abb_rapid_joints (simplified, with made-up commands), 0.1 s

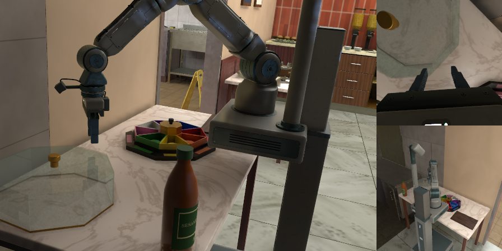R joints -42 47 6 86 -5 48 11, 468 418 147, -1 -1 -100, 62 -79 0, 54. Torso joints 601. Base. Camera -81 1343 541, 26 -91 -31, -95 -30 8
MoveAbsJ [-41.6,47.4,6.0,85.7,-5.5,48.0,11.2], v10, fine, tool0;
g_MoveTo 54.2;
Set_torso [600.6];
Set_base [0.0,0.0,0.0];

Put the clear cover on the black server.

MoveAbsJ [-42.1,46.9,6.2,83.1,-5.3,51.1,11.6], v150, fine, tool0;
